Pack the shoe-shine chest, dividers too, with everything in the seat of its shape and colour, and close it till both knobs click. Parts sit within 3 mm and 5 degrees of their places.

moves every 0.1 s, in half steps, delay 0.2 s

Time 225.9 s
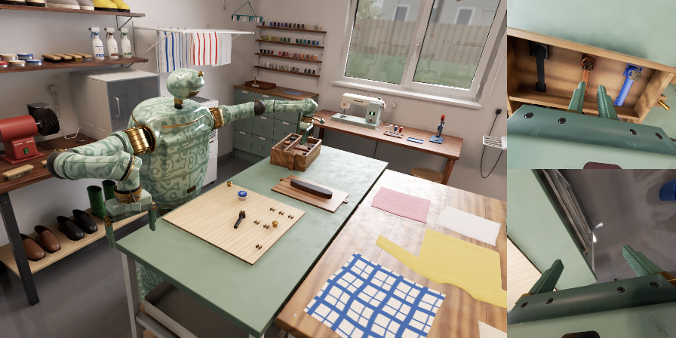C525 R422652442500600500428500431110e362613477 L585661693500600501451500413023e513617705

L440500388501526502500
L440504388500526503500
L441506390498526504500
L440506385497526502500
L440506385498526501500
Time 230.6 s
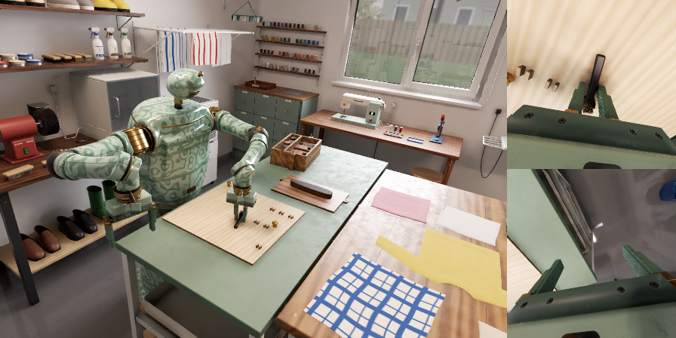C525 R422652441500600500428500431110e362613477 L499690526500600500404500528013e514623596

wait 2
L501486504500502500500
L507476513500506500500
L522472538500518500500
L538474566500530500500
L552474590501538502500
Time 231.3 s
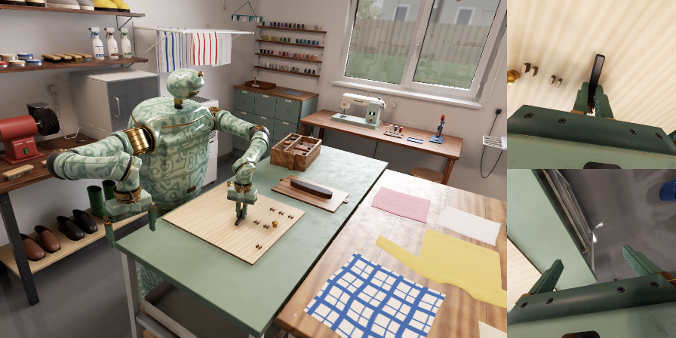C525 R422652441500600500428500431110e362613477 L500687528500600500405500532014e516622597

L559474603501546502500
L562474608500550500500
L565474611502550499500
L565474611503550500500
L564474609503550500500
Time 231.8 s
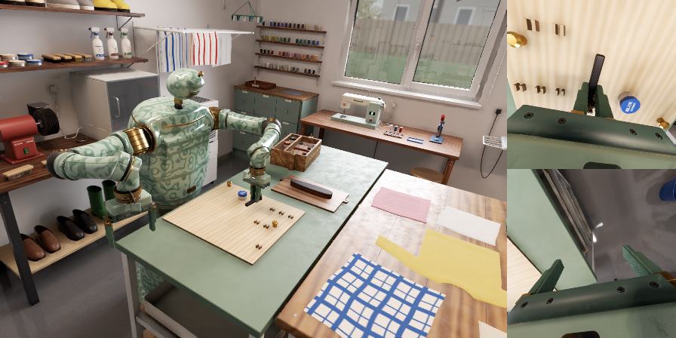C525 R422652441500600500428500431110e362613477 L517679556500600499428501570013e533620628

L564474609502550499500
L562474608502550499500
L564476609502550499500
L564476609503550500500
L565476608503550500500
